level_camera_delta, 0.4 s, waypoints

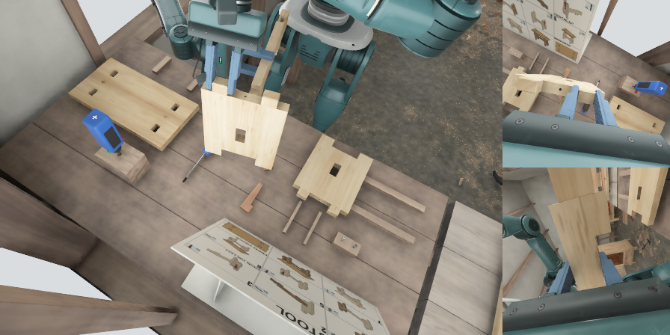R 66 500 525, 96 1 -28, -1 100 -1, 44. L -30 391 362, -12 91 -39, -96 0 28, 28. Base. Camera 750, 5 89 45, 100 -6 0

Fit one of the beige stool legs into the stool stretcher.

R500499501500500500490 L504497521497500500490 B500500500
